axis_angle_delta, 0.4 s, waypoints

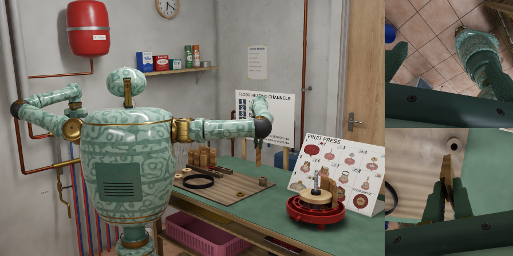R 325 -563 216, 1 0 -100, -37 -93 -1, 13. L 361 376 295, 0 0 -100, 0 -100 0, 110. Base. Camera -1484 -454 714, 97 12 -21, 11 -99 -3

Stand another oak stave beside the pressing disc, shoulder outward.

right position: -8.8 -7.7 2.2; rotation: 0.01 0.00 -1.00 25.5; gripper: 0.0
left position: 0.0 0.0 0.0
base: 0.0 0.0 0.0
